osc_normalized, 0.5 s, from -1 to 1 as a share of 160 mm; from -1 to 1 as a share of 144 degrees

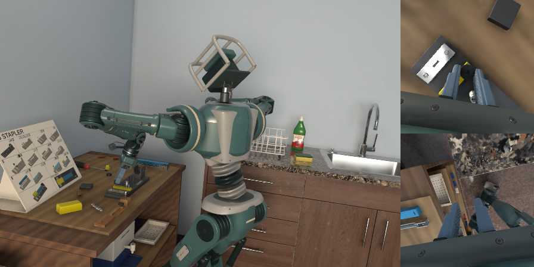R 356 -299 182, 0 0 -100, -86 -50 0, 25. L 351 280 64, 18 29 -94, 87 -50 0, 23. Base. Camera -863 1128 577, 65 -73 -19, -73 -68 9

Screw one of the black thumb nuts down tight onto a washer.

[0.000, 0.000, 0.000, 0.000, 0.000, 0.000, 0.55, -0.002, -0.005, -0.028, 0.000, 0.000, 0.000, 0.30, 0.000, 0.000, 0.000]
